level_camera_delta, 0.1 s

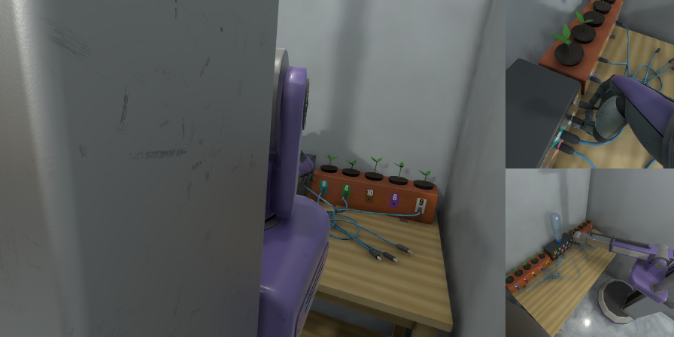R 170 368 1090, -13 85 51, 84 36 -39, 0, tips 17 37 104, 18 63 105, 6 36 86, -9 32 79, -18 32 70. Base. Camera 444, 1 30 96, 100 -5 0

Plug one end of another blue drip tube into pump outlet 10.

R500500502500500500501t500502499i501497499m500500501r500500499l500500501 B500500500
